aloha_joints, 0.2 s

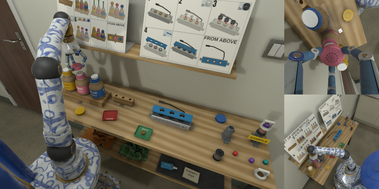R joints -18 16 11 67 -4 97 -92, 461 191 242, 1 -1 -100, -50 87 -1, 50, tips 0 -33 146, 30 18 146, -27 16 146. Torso joints 362. Base. Camera -172 -458 747, 70 27 -66, 36 -93 0
[-0.314, 0.280, 0.190, 1.168, -0.067, 1.695, -1.607, 0.35, 0.000, -0.033, 0.146, 0.030, 0.018, 0.146, -0.027, 0.016, 0.146, 0.362, 0.000, 0.000, 0.000]

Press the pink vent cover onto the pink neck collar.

[-0.306, 0.285, 0.188, 1.214, -0.066, 1.643, -1.614, 0.25, 0.000, -0.002, 0.132, -0.007, -0.006, 0.124, 0.009, -0.004, 0.124, 0.362, 0.000, 0.000, 0.000]
